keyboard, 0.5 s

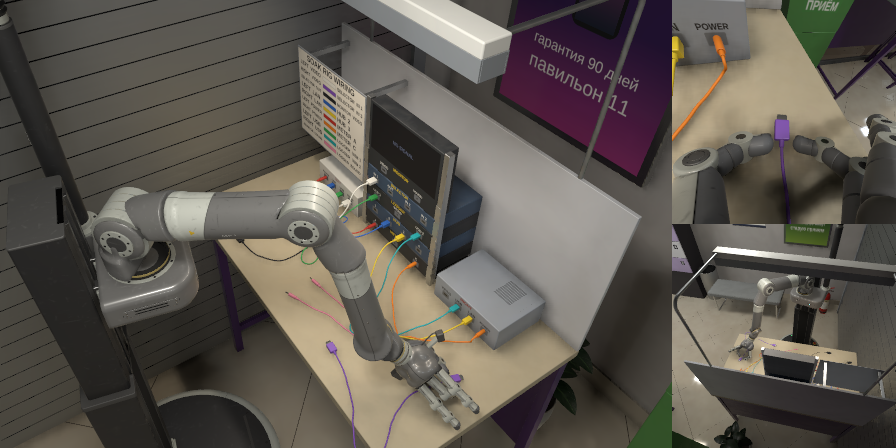R 281 1328 833, 72 69 4, 19 -14 -97, 23, tips 0 -25 157, 30 111 168, 0 21 160, -30 116 164. Camera 1338, 0 69 73, 100 0 0

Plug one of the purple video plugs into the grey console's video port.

> d3 r1 w1 x3 thumb 0 3 0 index 0 6 -5 ring 0 12 -11
